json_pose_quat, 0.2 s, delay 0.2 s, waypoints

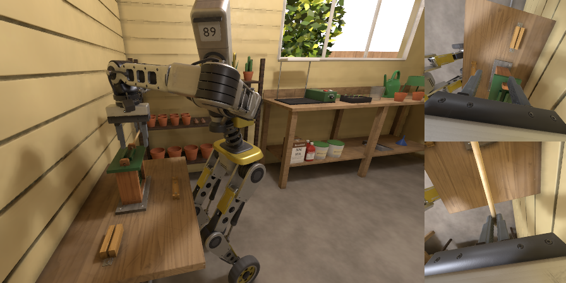R 352 -304 195, 0 0 -100, 95 -30 0, 9. L 432 150 291, 0 0 -100, 95 -31 0, 56. Base. Camera 493 750 514, -46 -81 -37, -87 49 -1
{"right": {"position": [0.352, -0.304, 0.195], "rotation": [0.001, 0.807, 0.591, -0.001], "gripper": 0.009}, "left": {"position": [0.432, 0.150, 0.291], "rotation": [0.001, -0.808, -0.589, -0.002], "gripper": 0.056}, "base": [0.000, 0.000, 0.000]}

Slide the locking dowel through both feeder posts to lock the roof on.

{"right": {"rotation": [0.000, 0.807, 0.591, 0.001], "gripper": 0.000}, "left": {"position": [0.432, 0.149, 0.291], "rotation": [0.000, -0.809, -0.588, 0.001]}}
